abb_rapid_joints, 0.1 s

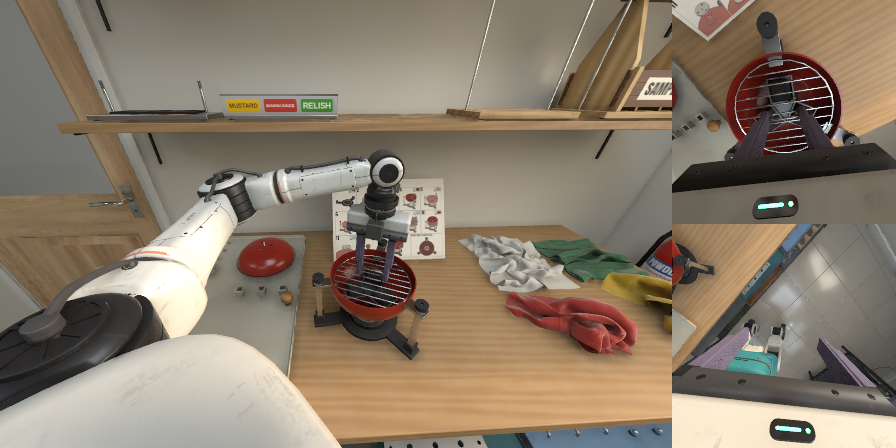R joints 153 36 -112 100 -39 100 -120, 336 -161 1258, 0 0 -100, 0 -100 0, 128. L joints 88 60 -78 98 90 -100 67, 468 334 1009, 0 1 -100, 48 -88 -1, 53. Torso joints 393. Base. Head 50 30. Camera 128 69 1388, 56 66 -50, 77 -64 0
T_ROB_R: MoveAbsJ [152.7,35.7,-111.6,100.4,-38.9,100.3,-120.5], vmax, fine, tool0;
T_ROB_R: g_MoveTo 128.0;
T_ROB_L: MoveAbsJ [88.0,59.5,-78.3,97.7,90.1,-100.4,66.8], vmax, fine, tool0;
T_ROB_L: g_MoveTo 53.5;
Set_torso [393.3];
Set_base [0.0,0.0,0.0];
Set_head [50.0,29.9];

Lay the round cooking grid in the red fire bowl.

T_ROB_R: MoveAbsJ [152.7,35.7,-111.5,100.3,-38.9,100.3,-120.5], vmax, fine, tool0;
T_ROB_L: MoveAbsJ [87.9,59.5,-78.3,97.6,90.1,-100.2,66.8], vmax, fine, tool0;
T_ROB_L: g_MoveTo 68.5;
Set_base [-0.1,0.0,0.0];
